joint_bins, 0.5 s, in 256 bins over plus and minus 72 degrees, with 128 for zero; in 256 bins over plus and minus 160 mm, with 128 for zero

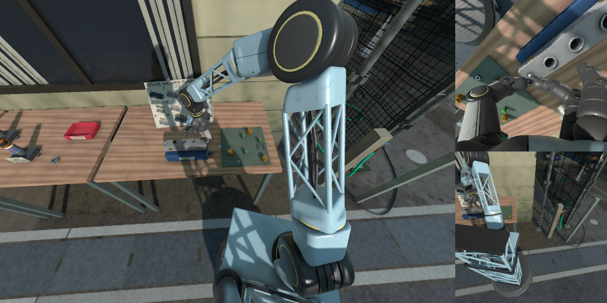R joints -23 35 32 101 -23 50 2, 511 488 969, -1 0 -100, 43 90 0, 9, tips 0 -18 158, 30 96 176, 0 14 160, -30 102 174. Torso joints 485. Base. Camera 10 220 1626, 56 13 -82, 23 -97 0

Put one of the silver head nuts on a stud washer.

127 129 127 129 127 126 129 0 128 128 128 128 128 128 128 128 128 128 128 128 128 128 128 128
